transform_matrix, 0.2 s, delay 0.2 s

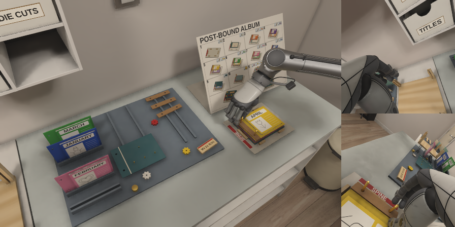R 408 -491 826, 3 3 -100, 32 95 3, 27, tips 15 29 134, 25 72 135, 6 72 135, -11 72 131. L 673 250 1166, 0 0 -100, -100 0 0, 104, tips 9 10 133, 25 -112 135, 7 -113 135, -11 -113 131. Base. Camera 280 118 1473, 40 -54 -74, -81 -59 0
right matrix: -0.948 0.317 0.030 0.408 0.317 0.948 0.025 -0.491 -0.021 0.033 -0.999 0.826; gripper: 0.027; thumb: 0.015 0.029 0.134; index: 0.025 0.072 0.135; middle: 0.006 0.072 0.135; ring: -0.011 0.072 0.131
left matrix: 0.000 -1.000 -0.002 0.673 -1.000 0.000 0.002 0.250 -0.002 0.002 -1.000 1.166; gripper: 0.104; thumb: 0.009 0.010 0.133; index: 0.025 -0.112 0.135; middle: 0.007 -0.113 0.135; ring: -0.011 -0.113 0.131
base: 0.000 0.000 0.000

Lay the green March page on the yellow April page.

right matrix: -0.939 0.342 0.022 0.414 0.342 0.939 0.039 -0.485 -0.007 0.044 -0.999 0.859; gripper: 0.019; thumb: 0.016 0.035 0.132; index: 0.025 0.068 0.134; middle: 0.006 0.070 0.134; ring: -0.011 0.071 0.131
left matrix: 0.000 -1.000 -0.001 0.673 -1.000 0.000 0.000 0.250 0.000 0.001 -1.000 1.166
